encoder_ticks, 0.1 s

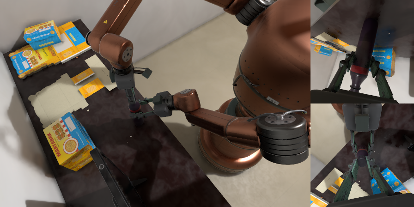R joints 114 67 -114 78 -60 76 -128, 630 -295 249, 0 0 -100, 48 88 0, 28. L joints 106 12 -118 90 6 -40 127, 629 -293 133, 63 -59 -50, 68 73 0, 49. Torso joints 352. Camera 766 122 936, -25 -42 -87, -81 58 -5
3346,2809,749,2937,1363,2918,596,28,3256,2187,700,3071,2118,1596,3491,49,352

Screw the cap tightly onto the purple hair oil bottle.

3343,2807,742,2940,1365,2908,664,0,3256,2187,701,3072,2118,1596,3491,40,352
